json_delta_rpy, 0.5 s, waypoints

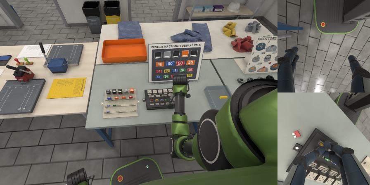R 441 -421 859, -13 20 -97, -42 87 24, 0, tips 0 -5 143, 12 8 146, -12 1 144. L 129 253 720, 4 2 -100, -99 11 -4, 126, tips 0 75 145, 12 -74 147, -12 -74 147. Base. Head -21 56. Camera 97 -26 1655, 52 -20 -83, -35 -94 0

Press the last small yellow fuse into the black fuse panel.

{"right": {"position": {"x": 2.0, "y": 2.3, "z": -5.5}, "rotation": {"roll": 0.6, "pitch": 0.9, "yaw": -0.2}, "thumb": {"thumb_x": 0.0, "thumb_y": 20.6, "thumb_z": -12.9}, "index": {"index_x": 0.0, "index_y": -24.0, "index_z": -13.1}, "middle": {"middle_x": 0.0, "middle_y": -13.9, "middle_z": -8.6}}, "left": {"position": {"x": -0.1, "y": 0.2, "z": 0.1}}, "head": {"pan": -0.1, "tilt": 0.0}}
